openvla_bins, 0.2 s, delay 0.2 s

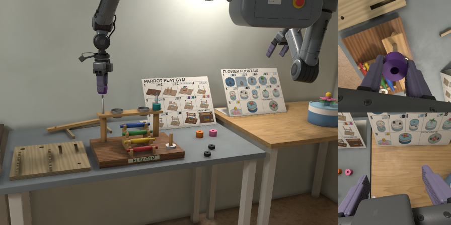R 570 -314 1812, -28 71 65, 86 -12 50, 94. L -301 -110 1526, -3 96 28, 16 -27 95, 39. Base. Camera 615, 3 -96 -28

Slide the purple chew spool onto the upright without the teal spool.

128 128 128 128 128 128 255 127 137 131 128 128 128 78 128 128 128
